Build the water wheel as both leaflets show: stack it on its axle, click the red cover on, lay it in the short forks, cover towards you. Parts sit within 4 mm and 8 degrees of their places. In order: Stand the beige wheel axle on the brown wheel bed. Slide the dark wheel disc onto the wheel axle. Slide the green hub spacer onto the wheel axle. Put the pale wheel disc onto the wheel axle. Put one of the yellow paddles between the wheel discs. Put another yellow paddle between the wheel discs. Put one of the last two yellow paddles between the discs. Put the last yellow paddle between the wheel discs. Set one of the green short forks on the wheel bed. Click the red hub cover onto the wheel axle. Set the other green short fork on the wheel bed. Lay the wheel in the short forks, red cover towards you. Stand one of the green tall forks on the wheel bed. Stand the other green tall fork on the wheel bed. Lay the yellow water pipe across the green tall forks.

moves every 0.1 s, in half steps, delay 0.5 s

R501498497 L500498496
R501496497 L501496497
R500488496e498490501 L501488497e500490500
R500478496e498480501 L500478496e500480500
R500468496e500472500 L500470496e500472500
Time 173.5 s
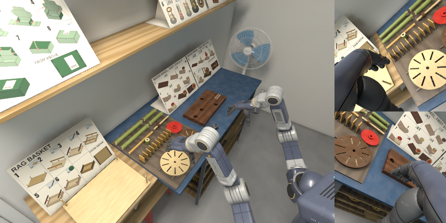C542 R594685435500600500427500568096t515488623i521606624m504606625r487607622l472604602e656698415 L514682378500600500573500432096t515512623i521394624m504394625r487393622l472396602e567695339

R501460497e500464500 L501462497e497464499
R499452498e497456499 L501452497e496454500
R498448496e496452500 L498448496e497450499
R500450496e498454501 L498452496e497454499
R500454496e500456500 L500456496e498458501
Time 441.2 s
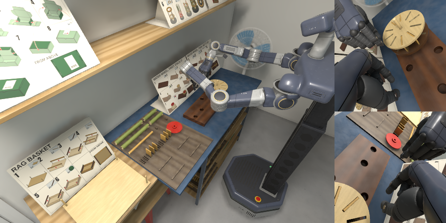C542 R569698555501600500439501421006t515532624i516562625m506544574r490540566l478539559e657663573 L547698527500600501441501419005t515468624i515439625m506456574r490460566l479461560e567659442

hold
hold
hold
R507500501 L503500501
hold
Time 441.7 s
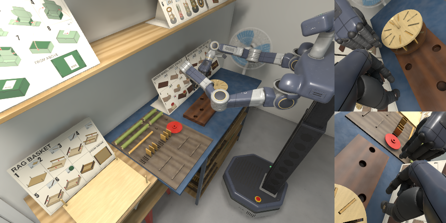C542 R568698555500600500439500420006t515532624i516562625m506544574r490540566l478539559e656663572 L547698527500600500440500420005t515468624i515439625m506456574r490460566l479461560e567658442

hold
L504498498
hold
hold
B500502500
R504498500 B500508500
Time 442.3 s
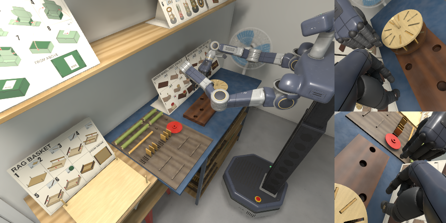C542 R568698555500600500439500420006t515532624i516562625m506544574r490540566l478539559e656663573 L547698527500600500440500420005t515468624i515439625m506456574r490460566l479461560e567658443

B500516500
B500523500
B499530500
B499536500
B499542499
B499547499
B499552500
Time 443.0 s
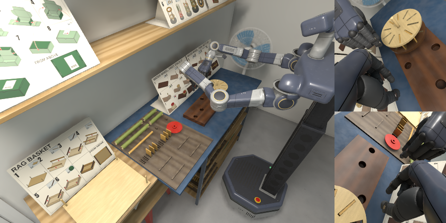C542 R567698553500600500439500421006t515532624i516562625m506544574r490540566l478539559e654663570 L545698525500600500440500420005t515468624i515439625m506456574r490460566l479461560e564658440

B499556500
B499559499
B499562499
B499564500
B499566500
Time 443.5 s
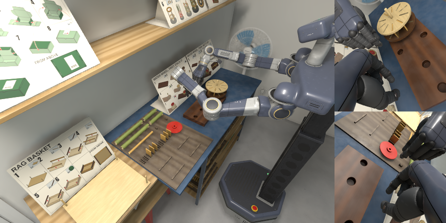C542 R554698535500600500439500421006t515532624i516562625m506544574r490540566l478539559e642663553 L533698507500600500439500420005t515468624i515439625m506456574r490460566l479461560e552658423

B499566499
B499565499
B499564500
B499563500
B499560499
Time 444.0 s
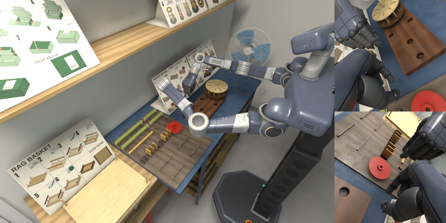C542 R534698508500600500439500421006t515532624i516562625m506544574r490540566l478539559e622663526 L512698480500600500439500421005t515468624i515439625m506456574r490460566l479461560e532658396

B499556499
B499552500
B499548500
B499543500
B500537499
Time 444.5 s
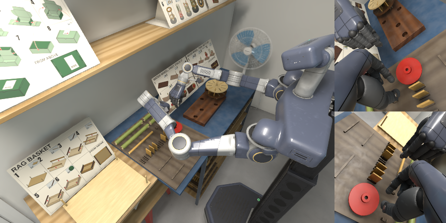C542 R512698479500600500439500421006t515532624i516562625m506544574r490540566l478539559e600663497 L490698451500600501439501421005t515468624i515439625m506456574r490460566l479461560e510658367

B500530499
B500523500
B499517500
B499510500
hold
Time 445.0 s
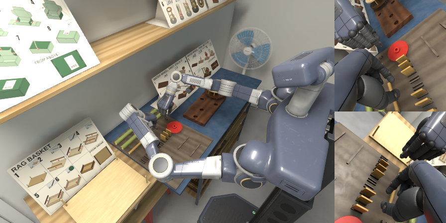C542 R495698457501600500439500421006t515532624i516562625m506544574r490540566l478539559e584663474 L473698429500600501439501421005t515468624i515439625m506456574r490460566l479461560e493658345

hold
hold
hold
hold
hold
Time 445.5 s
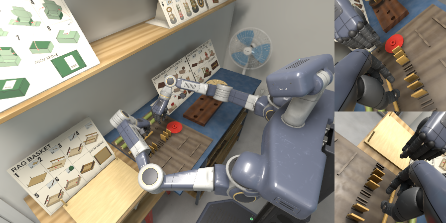C542 R488698447501600500439500421006t515532624i516562625m506544574r490540566l478539559e577663465 L466698419500600501439501421005t515468624i515439625m506456574r490460566l479461560e486658335

hold
hold
R504512500 L504512500
R504528500 L505528502
R504552503 L505552502
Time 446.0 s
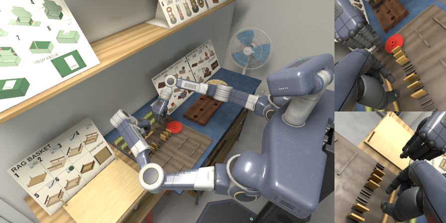C542 R489698448500600500439500421006t515532624i516562625m506544574r490540566l478539559e577663465 L467698420500600500439500421005t515468624i515439625m506456574r490460566l479461560e486658335

R504574503 L504574503
R505584502 L504584505e509536514
R505580502 L506580504500502500500e510530513
R505558502501500502500 L508558503
R504534500 L507536501
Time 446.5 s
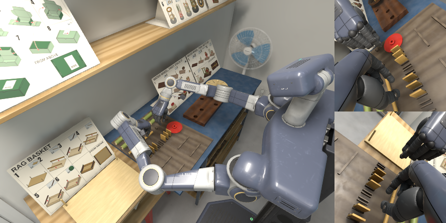C542 R489701447500600500439500421006t515532624i516562625m506544574r490540566l478539559e577665464 L467701420500600501439501421005t515468624i515439625m506456574r490460566l479461560e486660335

R504514500 L504514498
hold
L502498499
hold
hold
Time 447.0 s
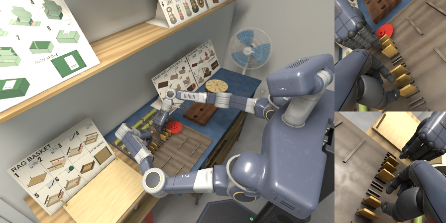C542 R489722448500600500439500421006t515532624i516562625m506544574r490540566l478539559e579675462 L468722421501600500438501421005t515468624i515439625m506456574r490460566l479461560e488669337

hold
R501498497
hold
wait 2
R502506499 L502506499
R504516498 L502516499498500501500
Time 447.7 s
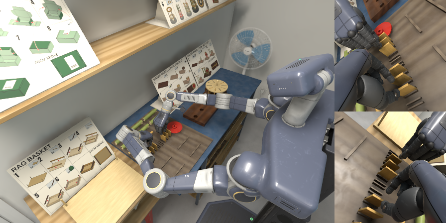C542 R489724449500600500439500421006t515532624i516562625m506544574r490540566l478539559e579676462 L468724421500600500438501421005t515468624i515439625m506456574r490460566l479461560e489671337

R504526498 L504524498
R502528499 L504528498
R502524499 L502526499
R504518498 L502518499
L504508498
R504500498
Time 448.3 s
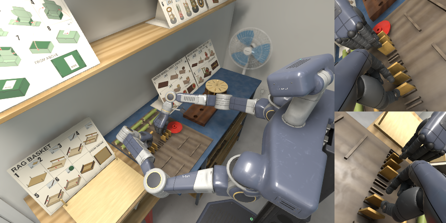C542 R489726448500600500439500421006t515532624i516562625m506544574r490540566l478539559e579676461 L468726421500600500438500421005t515468624i515439625m506456574r490460566l479461560e489671338

hold
Rt500503500i500497500 Lt500496500i501504500
Rt500504500i500496500 Lt500495500i501505500
Ri500496500 Lt500495500i501505500
Rt500503500i500495500 Lt500495500i500505500
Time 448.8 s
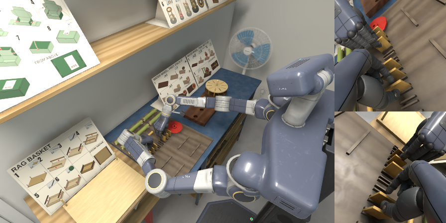C542 R489731448500600500439500421006t515532624i516562625m506544574r490540566l478539559e578679460 L468732421500600500438500421005t515468624i515439625m506456574r490460566l479461560e490674339

Rt500503500i501495500 Lt500495500i500505500
Rt500503500i501495500 Lt500498500
Rt500504500 Lt500496498i501505498m500500498r500500499l500500499
Rt500503499i500496498 Lm500500497r500500497l500500497
Rm500500497r500501498l501501498 Lt500492498i501507498m500500497
Rt501505498i501494498r500500497 Lm500500497r500500497l500500497
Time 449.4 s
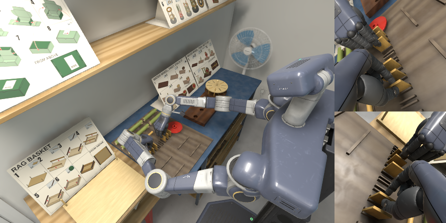C542 R489732448500600500439500421000t515536624i516557626m506544574r490540566l478539559e578679460 L468732421500600500438500421000t515462625i516444626m506456574r490460566l479461560e490674339

Rm500500497r500500497l501500497
Rm500500497r500500497l500500498
Lt501493498m500500498r500499499l500499499
L502496499
R503488501e497488504 L502486499
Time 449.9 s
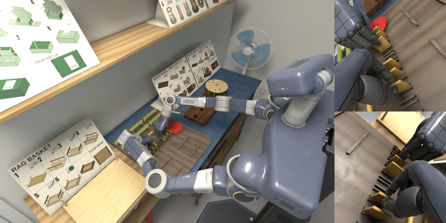C542 R489731448500600500439500421000t515537624i516554625m506544573r490540565l479539559e578679460 L468732421500600500438500421000t515462624i516445626m507456572r490460563l479461557e490674339

R503476501 L502472499
R504460498 L504454498
R505448497 L505438497e489470496
R504428500500502500500 L508420494500498500500e487462486
R506416504500504500500 L514408487500496500500e488464475
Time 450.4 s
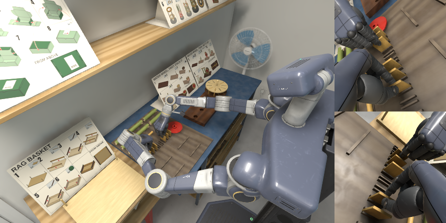C542 R489731448500600500439500421000t515537624i517554626m506544569r490541561l479540556e578679460 L468731421500600500438500421000t515461625i516445626m507456569r490459561l478460555e490674339

R517416512500514500500 L534412468500490500500e489474448
R529426519500524500500 L549424450500484500500
R534442526500530500500 L558434439500480500500
R536454529498534501500 L561438438500480500500e504488416
R537460531498534501500 L558444439499480498500e508484423
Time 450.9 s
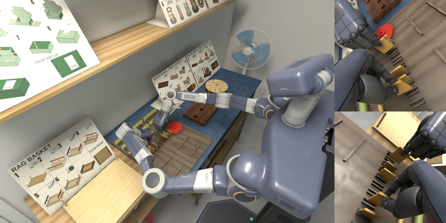C542 R489719448500600500438500421000t515537624i517554626m506544569r490541561l479540556e579674463 L468717420500600500439500421000t515461625i516445626m507456568r490459561l478460555e488668336

R536460529499532498500e543486526 L552452446499482498500e511486439
R536460529499534498500 L539466461499488498500e508490461
R536460529500534500500 L525478477499492498500
R533464528500530500500 L511490490
R529468524500526500500 L503496496
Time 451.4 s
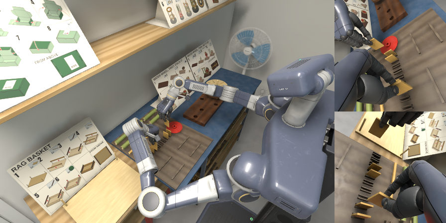C542 R496701455500600500422500438000t515537624i517554626m506544569r490541561l479540556e589670471 L481696407499600500451500413000t515461625i516445626m507456568r490459561l478460555e487663314

R521476517500518500500
R513486509500510500500
R508492503
hold
R502498499502500499500
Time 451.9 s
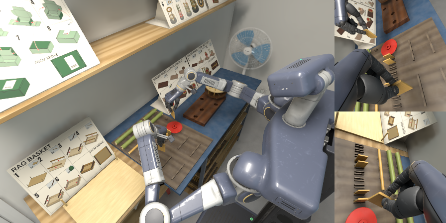C542 R505690463500600500406500465000t515538624i517554626m506544569r490541561l479540556e601667478 L490688398500600500461500408000t515461625i516445626m507456568r490459561l478460555e489660303

hold
hold
B500496500
B500489500
B500481500
